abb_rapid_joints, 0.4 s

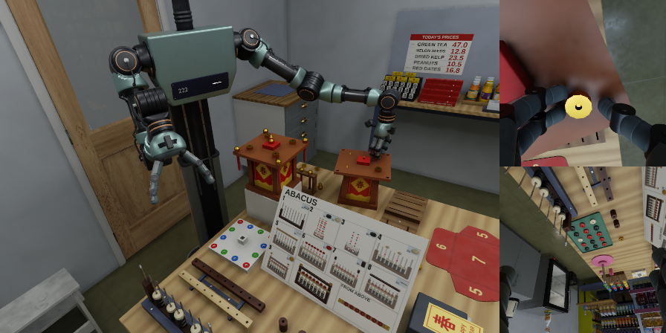R joints 19 0 127 0 -111 -90, 541 -238 398, 56 0 -83, 0 100 0, 126, tips 0 -75 146, 12 74 147, -12 74 147. L joints 33 41 48 34 -89 -109, 505 605 195, 0 0 -100, -13 99 0, 30, tips 0 23 145, 12 -23 146, -12 -24 146. Torso joints 935. Base. Camera 1142 -350 795, -76 39 -52, 50 86 -8
T_ROB_R: MoveAbsJ [18.7,0.4,126.6,0.3,-110.9,-89.7], vmax, fine, tool0;
T_ROB_R: g_MoveTo 126.1;
T_ROB_R: Set_thumb [0.0,-74.9,145.6];
T_ROB_R: Set_index [11.5,73.7,146.7];
T_ROB_R: Set_middle [-11.5,73.7,146.7];
T_ROB_L: MoveAbsJ [33.0,41.4,48.5,33.7,-89.3,-108.6], vmax, fine, tool0;
T_ROB_L: g_MoveTo 29.5;
T_ROB_L: Set_thumb [0.0,23.3,145.0];
T_ROB_L: Set_index [11.5,-22.7,146.1];
T_ROB_L: Set_middle [-11.5,-23.8,146.3];
Set_torso [934.6];
Set_base [0.0,0.0,0.0];

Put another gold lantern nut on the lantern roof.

T_ROB_R: MoveAbsJ [18.7,0.3,126.8,0.2,-111.0,-89.8], vmax, fine, tool0;
T_ROB_R: Set_index [11.5,73.6,146.8];
T_ROB_R: Set_middle [-11.5,73.6,146.8];
T_ROB_L: MoveAbsJ [29.1,44.7,55.7,38.1,-92.8,-103.0], vmax, fine, tool0;
T_ROB_L: g_MoveTo 34.0;
T_ROB_L: Set_thumb [0.0,26.1,145.5];
T_ROB_L: Set_index [11.5,-25.0,146.1];
T_ROB_L: Set_middle [-11.5,-25.0,146.3];
